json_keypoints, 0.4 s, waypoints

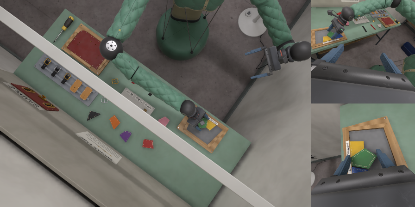R 902 124 40, 35 63 -69, 87 -49 0, 76. L 589 264 294, 26 -80 -54, -93 -35 7, 110. Base. Camera 908 -179 1259, -8 0 -100, -12 99 1
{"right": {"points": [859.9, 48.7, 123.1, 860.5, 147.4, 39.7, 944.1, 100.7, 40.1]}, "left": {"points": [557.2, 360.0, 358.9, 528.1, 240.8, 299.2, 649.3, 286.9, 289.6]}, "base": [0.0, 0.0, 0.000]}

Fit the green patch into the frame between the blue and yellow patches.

{"right": {"points": [857.2, 50.1, 112.8, 861.2, 146.9, 29.4, 938.0, 103.9, 29.7]}, "left": {"points": [557.1, 359.7, 359.1, 528.0, 240.6, 299.2, 649.2, 286.7, 289.7]}}
